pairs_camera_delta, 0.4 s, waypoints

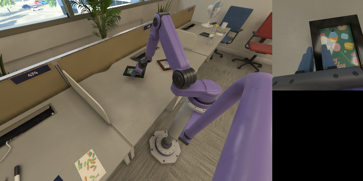R -26 -145 905, -53 40 75, 21 -79 57, 24. Camera 674, 0 -67 -75

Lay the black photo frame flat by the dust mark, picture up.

position x=-163 y=+23 z=-12 rotation rx=+0.0 ry=-0.4 rz=-0.4 grip=-24
